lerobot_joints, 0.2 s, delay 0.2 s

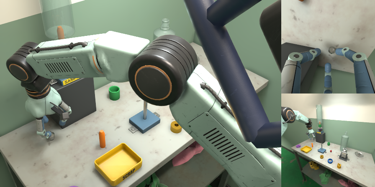R joints -12 37 63 -11 66 -43, 610 91 64, 8 -13 -99, 52 85 -7, 43, tips 0 -30 147, 26 15 147, -26 15 147. Torso joints 183. Base. Camera 31 428 705, 46 -62 -64, -79 -61 3
{"j1.pos": -11.8, "j2.pos": 37.5, "j3.pos": 63.0, "j4.pos": -11.5, "j5.pos": 66.3, "j6.pos": -43.2, "grip.pos": 31, "thumb_x.pos": 0.0, "thumb_y.pos": -29.6, "thumb_z.pos": 146.8, "index_x.pos": 25.9, "index_y.pos": 14.8, "index_z.pos": 146.6, "middle_x.pos": -25.8, "middle_y.pos": 14.8, "middle_z.pos": 146.5, "t1.pos": 183.1, "forward.pos": 0.0, "left.pos": 0.0, "turn_left.pos": 0.0}

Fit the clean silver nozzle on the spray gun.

{"j1.pos": -11.7, "j2.pos": 38.8, "j3.pos": 61.3, "j4.pos": -11.4, "j5.pos": 66.8, "j6.pos": -42.8, "grip.pos": 31, "thumb_x.pos": 0.0, "thumb_y.pos": -29.7, "thumb_z.pos": 146.8, "index_x.pos": 25.9, "index_y.pos": 14.9, "index_z.pos": 146.6, "middle_x.pos": -25.9, "middle_y.pos": 15.4, "middle_z.pos": 146.4, "t1.pos": 183.2, "forward.pos": -0.1, "left.pos": -0.2, "turn_left.pos": 0.0}
